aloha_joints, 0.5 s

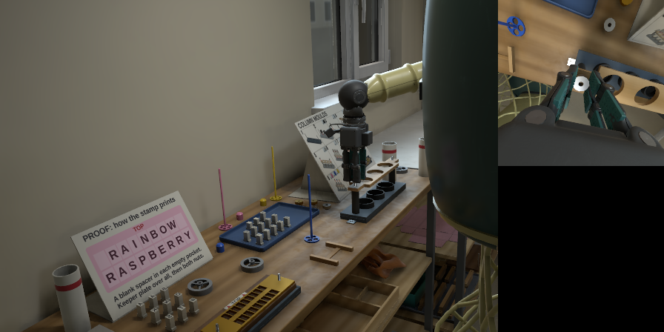R joints 129 104 30 130 68 79 -134, 420 -504 141, 1 0 -100, -21 -98 0, 23. Torso joints 801. Camera 140 784 558, 42 -87 -27, -91 -41 -8
[2.249, 1.815, 0.518, 2.276, 1.186, 1.373, -2.344, 0.20, 0.801]

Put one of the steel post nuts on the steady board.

[2.245, 1.805, 0.494, 2.267, 1.174, 1.344, -2.339, 0.13, 0.801]
